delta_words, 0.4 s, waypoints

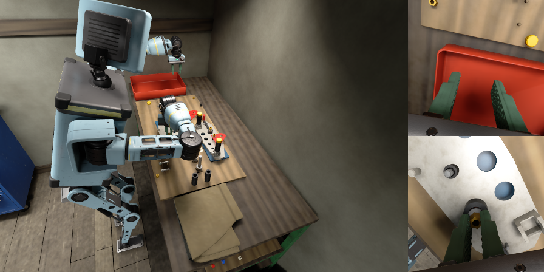R -131 812 911, 0 100 0, 100 0 7, 13. L -141 701 1455, 0 100 0, -94 0 -33, 40. Base. Camera 903, 6 67 74, 100 -9 0

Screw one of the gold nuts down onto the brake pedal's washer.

R down 1 cw 54 close 13 L right 0 B500500500
